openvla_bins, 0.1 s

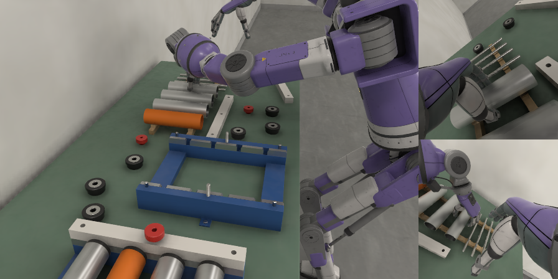R 75 -366 1226, -1 86 51, -98 -12 18, 96, tips 15 -12 123, 21 106 124, 4 106 125, -13 107 122. L -59 -189 1295, -1 86 51, -22 49 -84, 55, tips 15 -12 125, 21 -82 125, 4 -82 126, -12 -83 122. Base. Camera 1345, 1 -86 -51

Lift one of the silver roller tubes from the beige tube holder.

128 128 128 128 128 128 255 128 128 128 128 128 128 128 128 128 128 128 128 128 128 128 128 128 128 146 128 128 128 128 128 128 128 128 128 128 128 128 128 128 128
